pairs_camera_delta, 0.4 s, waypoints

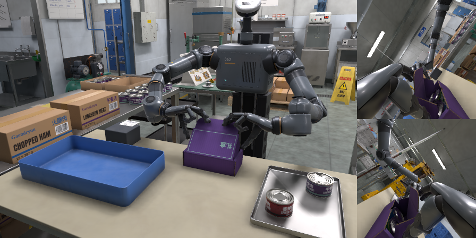R 71 35 1092, 53 80 -29, 69 -60 -40, 90, tips 17 -6 124, 28 100 125, 6 100 125, -13 40 67. L 209 58 1027, -73 62 30, 58 79 -20, 90, tips 17 6 123, 28 -100 124, 6 -100 124, -13 -40 67. Base. Camera 1371, -2 -95 -32

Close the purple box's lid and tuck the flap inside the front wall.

R: position x=-6 y=-5 z=-4 rotation rx=-0.4 ry=+0.5 rz=-0.2 grip=-5 thumb thumb_x=+0 thumb_y=+3 thumb_z=+0 index index_x=+0 index_y=-3 index_z=+0 middle middle_x=+0 middle_y=-4 middle_z=+0 ring ring_x=+0 ring_y=+0 ring_z=+0 | L: position x=+4 y=+0 z=+6 rotation rx=-0.7 ry=-3.1 rz=-4.8 grip=-1 thumb thumb_x=+0 thumb_y=+0 thumb_z=+0 index index_x=+0 index_y=+0 index_z=+0 middle middle_x=+0 middle_y=+0 middle_z=+1 ring ring_x=+0 ring_y=+0 ring_z=-1 | base forward=+0 left=+0 turn_left=+0.0
